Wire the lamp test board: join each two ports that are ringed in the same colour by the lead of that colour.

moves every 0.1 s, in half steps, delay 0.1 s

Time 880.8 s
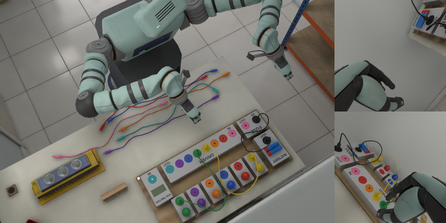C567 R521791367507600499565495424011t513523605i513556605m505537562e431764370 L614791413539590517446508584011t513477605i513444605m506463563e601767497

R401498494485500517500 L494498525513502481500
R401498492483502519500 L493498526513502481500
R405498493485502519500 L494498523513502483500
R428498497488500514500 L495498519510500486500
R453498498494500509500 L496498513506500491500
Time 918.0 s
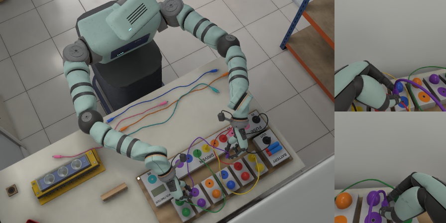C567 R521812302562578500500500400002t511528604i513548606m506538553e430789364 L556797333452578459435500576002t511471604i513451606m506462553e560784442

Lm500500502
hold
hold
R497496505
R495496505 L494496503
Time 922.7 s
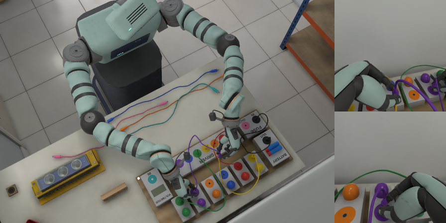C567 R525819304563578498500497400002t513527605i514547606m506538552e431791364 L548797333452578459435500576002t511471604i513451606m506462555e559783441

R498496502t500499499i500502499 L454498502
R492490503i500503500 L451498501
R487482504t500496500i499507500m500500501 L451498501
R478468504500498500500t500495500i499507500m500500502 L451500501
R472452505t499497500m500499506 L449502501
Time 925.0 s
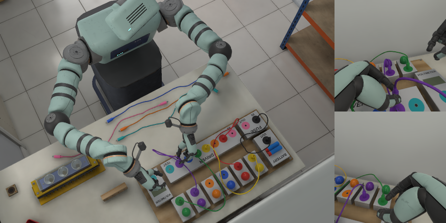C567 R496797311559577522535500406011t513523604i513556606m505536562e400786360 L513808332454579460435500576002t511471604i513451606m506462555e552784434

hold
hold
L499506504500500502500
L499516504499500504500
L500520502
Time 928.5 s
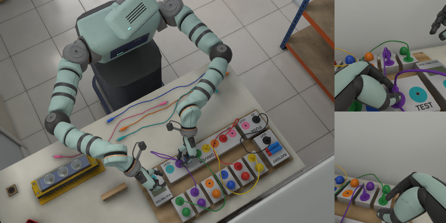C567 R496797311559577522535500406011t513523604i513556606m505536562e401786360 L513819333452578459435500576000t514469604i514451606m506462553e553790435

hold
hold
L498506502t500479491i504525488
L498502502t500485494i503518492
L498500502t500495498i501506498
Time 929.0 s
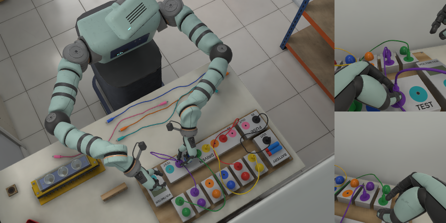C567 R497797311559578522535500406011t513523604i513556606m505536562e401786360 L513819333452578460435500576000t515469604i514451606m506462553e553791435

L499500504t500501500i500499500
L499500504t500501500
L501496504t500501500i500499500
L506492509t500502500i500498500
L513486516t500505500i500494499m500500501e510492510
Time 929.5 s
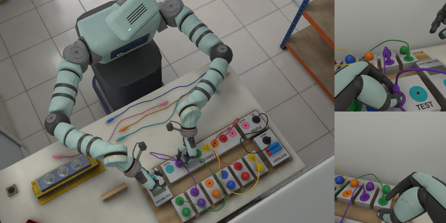C567 R497797311559578522535500406011t513523604i513556606m505536562e401786360 L513819333453578460435499576004t516472604i513449606m506462553e554790435

L520480523t498506500i499495499m500500502e517488515
Re510496498 L527474526t498504500m499500506
L529466523i499500500m499500506
L524456522t499500500
L513456516i500501500m500500502
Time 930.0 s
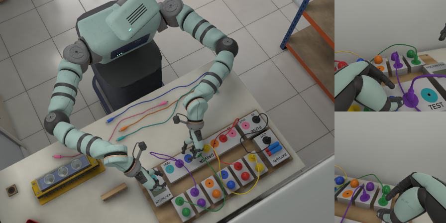C567 R497797311559577522535500406011t513523604i513556606m505536562e400785361 L520812338453578460435500576011t514477604i513444605m505463558e559786440

L506462509m500500502
L503478504
Lm500500502
hold
hold
Lm500500501
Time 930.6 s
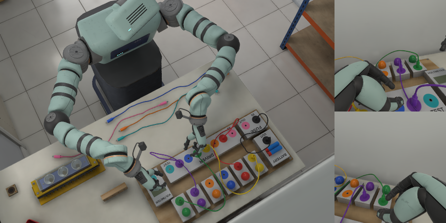C567 R497797311559578522535500406011t513523604i513556606m505536562e401785360 L521806339452578460435499576011t513477604i513444605m505463561e560783442

Lt499504501i499495501
Lt499514502i499484502
Lt499525501i500474500
Lt500528498i501474497
Lt500521497i501483497
hold
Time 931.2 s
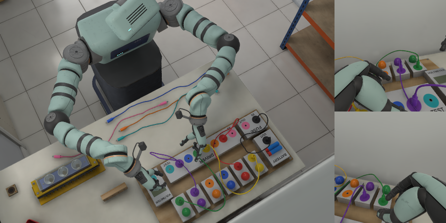C567 R497797311559578522535500406011t513523604i513556606m505536562e400785360 L521806339452578460435499576051t512503605i512416605m505463562e560783442

hold
hold
L498498502503502495500t500493501i500507501
L498498500506504489500t501490499i500511497
L495500497511504482500t501487494i500513492
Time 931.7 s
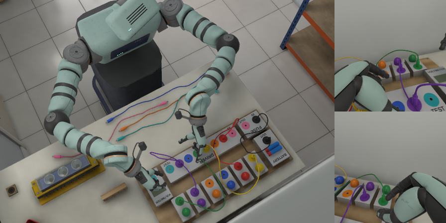C567 R497797311559578522535500406011t513523604i513556606m505536562e400785360 L521806339453579461436500577058t512509604i513413605m505463562e559782441

L491504494514506477500t500487488i500512487
L491504494515508473500t499489488i500510490
L493504493517508470500t500489492i501510495
L493504493517506470500t501490497i501510499
L491506494517506470500t501490499i501511500
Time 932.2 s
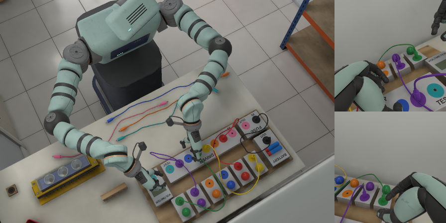C567 R497797311559578522535500406011t513523604i513556606m505536562e400785360 L520808337473594477442503581025t513487591i513436592m505463562e551779435

L490508492515508471500t501491500i500505500
L490508492515508473500t500498500i500501499
L488512492515506473500t500502499i501502498m500500499
L486514490514506475500i500502500m500500501
L484516493507504484500t500498500m500500501
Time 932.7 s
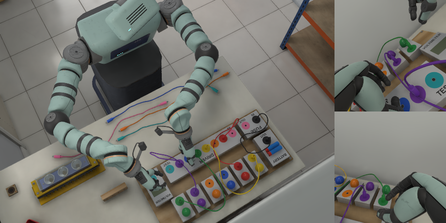C567 R497797311559578522535500406011t513523604i513556606m505536562e400785360 L518812334498600493448505586015t514481590i515444591m505463562e538777428

L483516495
L485514495t501496500
L487510494500500500500t500499499i500503499m500500499
L489506496t500499500i500501500m500501500
L492502499t500499499i500502499m500500499
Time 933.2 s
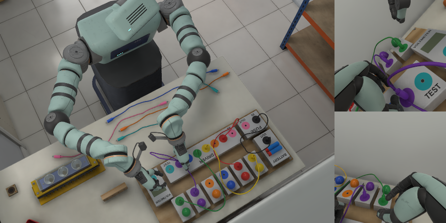C567 R497797311559578522535500406011t513523604i513556606m505536562e401785360 L514816332503600496450505586011t514478590i514445592m505463562e530779424

Lt501499500i500499500m500500501
Lt500499500
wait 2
L499498504m500500499
L497500505t500497499i500503499m500500498
Lt500498500i500502500m500500499
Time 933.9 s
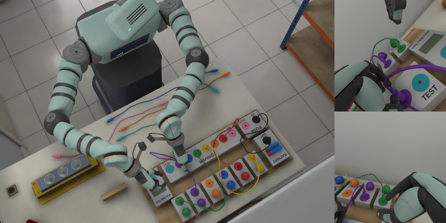C567 R497797311559577522535500406011t513523604i513556606m505536562e401785360 L513817331503600496450505586009t514476590i515445591m505464563e529780423

Lt500496500i500504500
Li500504501m500500501
Li500504500
Lt500498500i500505500
Li500505500
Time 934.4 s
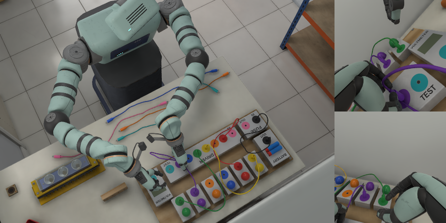C567 R497797311559577522535500406011t513523604i513556606m505536562e401785360 L512817331503600496450505586003t514472590i515450592m505464562e529780423

Lt500497500i500505500
Lt500497500i500505499
Lt500501500i500501499
Lt501498499i501503498m500500499
Lt501495498i501505497m500500497
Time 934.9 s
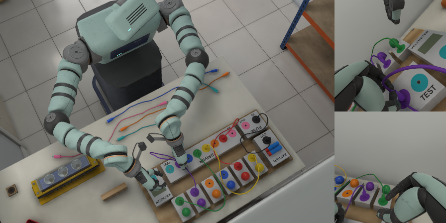C567 R496797311559577522535500406011t513523604i513556606m505536562e401785360 L512817331503600496450505586000t514470591i516455592m505464562e529780423

hold
Lm500500497
Lt501497498i501504498m500500497
Lt500498499i500503499
Lm500500498
hold
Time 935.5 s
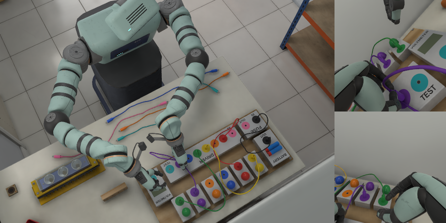C567 R497797311559577522535500406011t513523604i513556606m505536562e401785360 L512817331503600496450505586000t515471590i516455592m506464557e529780423

L501502506t500497499
L501508506
L503514506i501504498
L503522504t501496499i501505498
L502530502t501495499m500499499
L504534501i501506498m500499498
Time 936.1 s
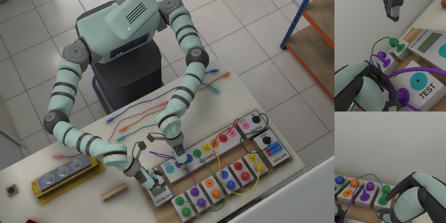C567 R496797312559577522535500406011t513523604i513556606m505536562e401785361 L512818332503600495450506586000t515471589i516455591m506464556e529781423

L504534501t501494499
Li501508498m500500498
hold
hold
L506532501i501508499
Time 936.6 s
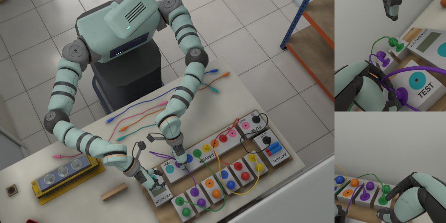C567 R496797312559577522535500406011t513523604i513556606m505536562e401785360 L512819332503600495450506586000t515471587i516454589m506463554e529782423

L508534501
hold
hold
hold
L504520501
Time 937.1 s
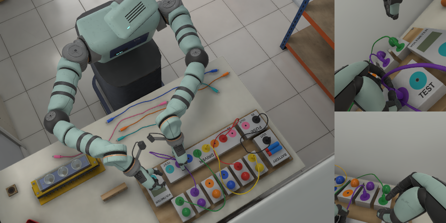C567 R496797312559577522535500406011t513523604i513556606m505536562e401785360 L513819332503600494450506586000t515470587i517454589m506463553e529782423

L504506501e496496499
L504500501
L503496504t500495500i500506499
L503496506t500498499i500501499
L501496506t500500498i500499498
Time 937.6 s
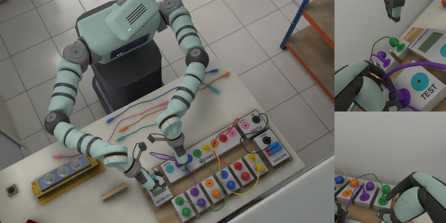C567 R497798311559577522535500406011t513523604i513556606m505536562e401785360 L513818331503600496450505586000t515471589i517455591m506463553e529780423

L501496504t500501498i500498498
L503494506t500502500i500497499
L506490509t500503501i500496500
L512488512t500504501i500493501m500500501
L519480515i499493501m500501505
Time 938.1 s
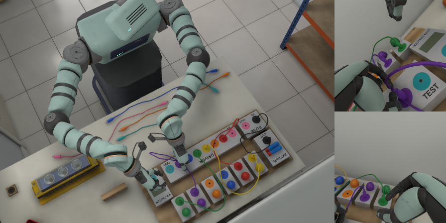C567 R497797311559577522535500406011t513523604i513556606m505536562e401785361 L514817332503600496450505586003t515473589i517452590m506463553e530779424

L524472518t500502501i498495501m500500505
L526464518m500500505
L524458518t500501501m500500504
L519460517i499499501m500500504
L517468513
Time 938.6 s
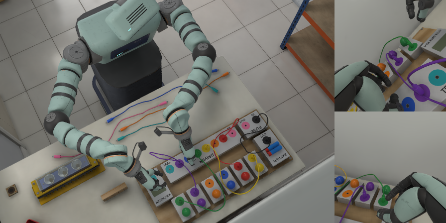C567 R497797311559577522535500406011t513523604i513556606m505536562e400785361 L520809335503600495450506586009t515476590i515445591m506463560e535775427

L508480509
hold
hold
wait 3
Lt500503504i499496505
Lt500512511i498486511
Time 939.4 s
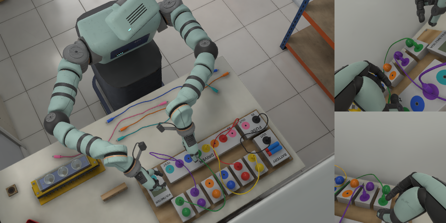C567 R497797311559577522535500406011t513523604i513556606m505536562e400785361 L522805337503600496450505586010t515476590i515444592m506463562e537773428

Lt500524514i498475512
Lt499528509i500476507
Lt498522502i501482500
hold
hold
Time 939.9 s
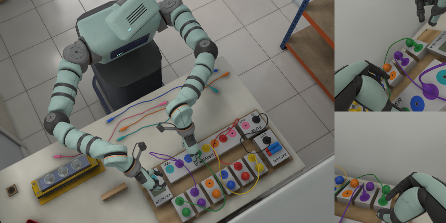C567 R496797311559577522535500406011t513523604i513556606m505536562e400785361 L522805337503600496450505586055t514506605i513414605m506463562e537773428

hold
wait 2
R499490506497500507500 L503488506500500498500t500498501i500503501
R494484509492498514500 L504478509501502496500t500492501i500509500
R485480517488496521500 L510468523504504491500t500488501i500512500
R476478525485496527500 L517464538506506487500t500489500i500510499
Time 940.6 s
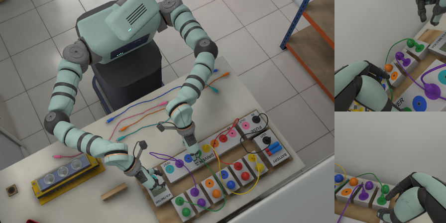C567 R496797311556580521535500406011t513523604i513556606m505536562e401783361 L522804337504600496450506586057t513509604i513416605m506463562e536772429

R469480532483496530500 L522468551505506485500t500491500i500510500
R466484535481496532500 L527472558507506482500i500513500
R464488535482496534500 L529478560507508482500t500496498i500512500
R464488535481496532500e500488502 L532482561507508482500t500491500i500511500e537480538
R462490535481496532500 L532484565509506482500t500489500i500505500
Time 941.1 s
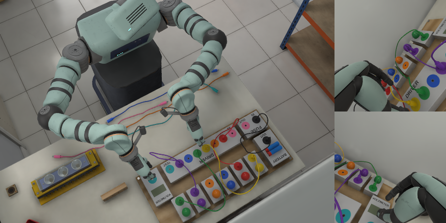C567 R486793319529595507540495408011t513523604i513556606m505536562e397776363 L529795350520598500457508590032t513494604i513437605m506463562e546766437

R460492536484494533500 L533488569509506482500t500489500i500504500
R458490538484494533500e486466515 L533488569507508482500t500490500
R459492540481496532500 L533490571509508482500t500499500i500504500
R459494540481496532500 L534490573509506482500t500496499i500508498m500500498
R458496538484496533500 L535494571509506484500t499496500i499500500m499500500
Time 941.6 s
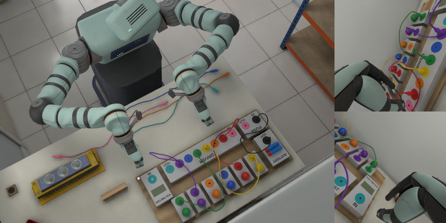C567 R474791328500599490546491412011t513523604i513556606m505536562e392769366 L539792368537593504465509593015t513481605i513444605m506463562e557760450

R458496538484496533500 L537496568509506482500t500497500i500501500
R456496539484496533500 L537496570509506482500t500494499i500503499m500500499
R457498540483496532500 L534496573507506482500t500499500i500498500m500500501
R457498540483496532500 L534496573507508482500m500500501
R454498539484496533500 L535496571509508482500m500500501
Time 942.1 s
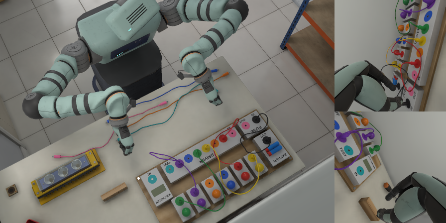C567 R461791337471592473552491415011t513523604i513556606m505536562e387764369 L549791387552585507473509596007t513476604i513449604m505463561e566759466

R458500536483496532500 L535498567509506484500
R467500528488498525500 L526498552506504489500
R477498520493500516500 L517498536504502491500
R490498510498500509500 L508498519
hold
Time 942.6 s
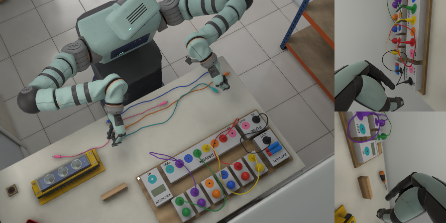C567 R450791345451577460556493418011t513523604i513556606m505536562e384761372 L558791403564577508479506598010t513477604i513445605m505463563e572760480

R498498502500500500500
hold
hold
hold
hold
L498496500
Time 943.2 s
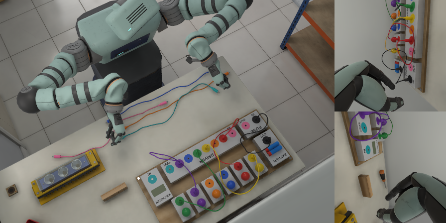C567 R450791345450577460557494418011t513523604i513556606m505536562e384761372 L558791403564576509479506598010t513477604i513445605m505463563e572760481

hold
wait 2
B496501500
B485504500
B471509500
B459513501
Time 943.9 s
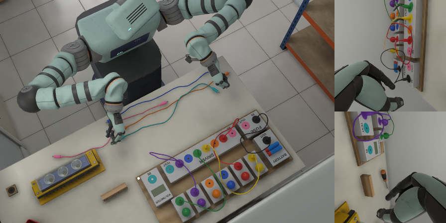C567 R449792348450577460557494418011t513523604i513556606m505536562e384761375 L557792406564576510479505598010t513477604i513445605m505463563e571760483

L497492515 B451515501
R501494508 B448515501
B451514501
B459512500
B472509500
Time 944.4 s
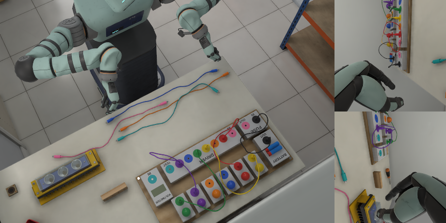C567 R442790378450577459557493418011t513523604i513556606m505536562e378760401 L550791436564576509479506598010t513477604i513445605m505463563e565760510

B487504500
L501500494
hold
hold
hold
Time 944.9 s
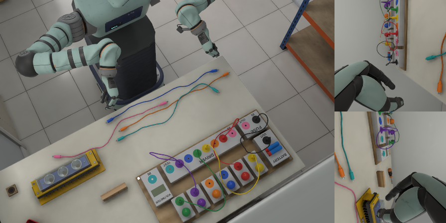C567 R442792381450577460557494418011t513523604i513556606m505536562e376761408 L550792439564576510479505598010t513477604i513445605m505463563e563761517

hold
hold
hold
hold
hold
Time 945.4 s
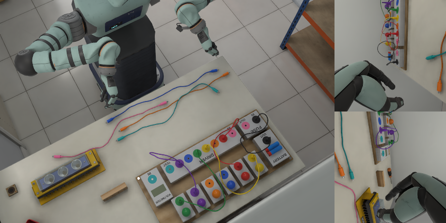C567 R441791382450577460557494418011t513523604i513556606m505536562e376761408 L549791440564576509479506598010t513477604i513445605m505463563e563760517

R499506504498500502500 L498506502500500498500
R499520504497500505500 L498520502501500496500
R501538504495500507500 L498540500502498491500
R503554504492502510500 L500556500502496487500
R502564502492502512500 L500562500503496485500
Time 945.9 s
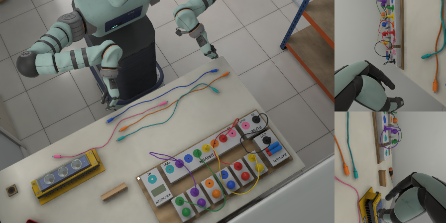C567 R442796382448574458557494418011t513523604i513556606m505536562e377762407 L549796440567574510479506598010t513477604i513445605m505463563e563762515

R503566504492500512500 L498566500503498485500
R501566504490500514500 L498566500501498486500
R501560504492502512500 L498560500502498487500
R501544504495500507500 L498544500502498491500
R499524504497500505500 L498524500503498493500
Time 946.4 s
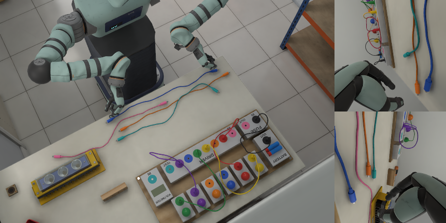C567 R442816382438563453557494418011t513523604i513556606m505536562e386766403 L550816439576563514477506597010t513477604i513445605m505463563e563767506

R499510504 L496508503
R499500504
R498496502500500500500
hold
hold
hold
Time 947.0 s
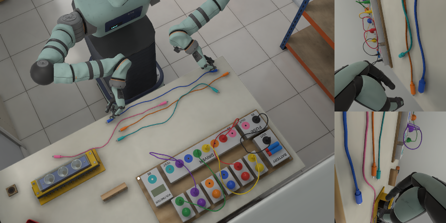C567 R442818382437561452557494418011t513523604i513556606m505536562e388767402 L550818439577561515476506597010t513477604i513445605m505463563e562768503

hold
R498496502
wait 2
R498506502 L498508502
R496518503500498500500 L498518502500502500500
R496530501 L498530502
R496538501500498500500 L499538504
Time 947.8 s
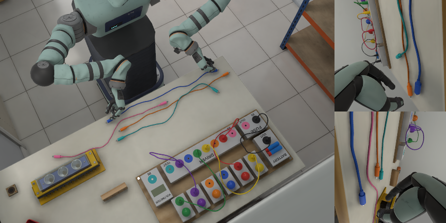C567 R441821382438561452557494418011t513523604i513556606m505536562e388768402 L550821439577562515477506597010t513477604i513445605m505463563e563770503

R498536502 L498536502
R498528502 L498528502
R498522502 L498522502
R499516504 L498516502
R500510502 L498510502
